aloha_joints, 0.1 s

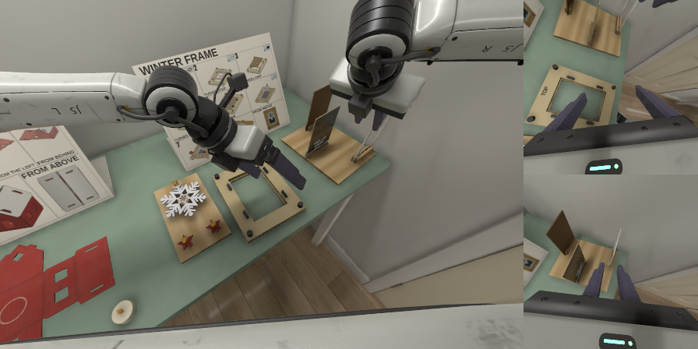R joints 113 40 -105 114 -107 102 114, 504 -273 1004, 40 -46 -79, -72 -69 4, 30. L joints 96 31 -98 113 -85 48 45, 412 -54 932, 8 -58 -81, -59 -68 43, 117. Torso joints 323. Base. Head -4 52. Camera 145 -5 1285, 62 -4 -79, -7 -100 0
[1.676, 0.548, -1.704, 1.964, -1.492, 0.846, 0.788, 0.91, 1.971, 0.706, -1.840, 1.986, -1.872, 1.775, 1.997, 0.23, 0.323, 0.000, 0.000, 0.000, -0.067, 0.906]

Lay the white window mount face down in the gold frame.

[1.677, 0.548, -1.703, 1.965, -1.491, 0.847, 0.788, 0.91, 1.954, 0.685, -1.893, 1.907, -1.945, 1.763, 2.083, 0.23, 0.322, 0.000, 0.000, 0.000, -0.069, 0.906]
